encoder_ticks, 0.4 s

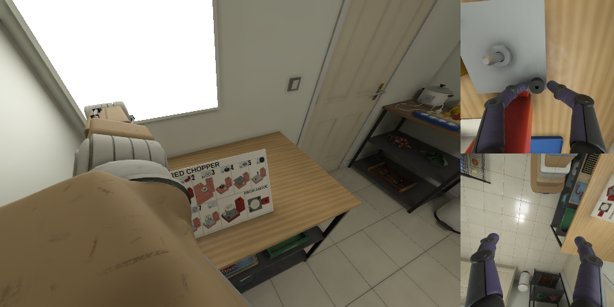R joints 150 -10 -146 64 -67 81 58, 409 -137 559, 0 0 -100, 0 100 0, 126, tips 0 -74 146, 0 74 147. L joints -29 85 -64 51 5 34 -14, -7 743 59, 0 0 -100, 25 97 0, 32, tips 0 25 146, 0 -24 147. Torso joints 682. Base. Head 57 40. Camera 59 76 721, 41 64 -65, 84 -54 0
3760,1932,382,2771,1289,2969,2704,126,0,-74,146,0,74,147,1714,3010,1315,2631,2107,2433,1888,32,0,25,146,0,-24,147,682,0,0,2048,2700,2505

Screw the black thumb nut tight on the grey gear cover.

3760,1932,382,2771,1289,2969,2704,126,0,-74,146,0,74,147,1677,3008,1365,2630,2091,2435,2156,33,0,24,146,0,-24,147,682,0,0,2048,2700,2505
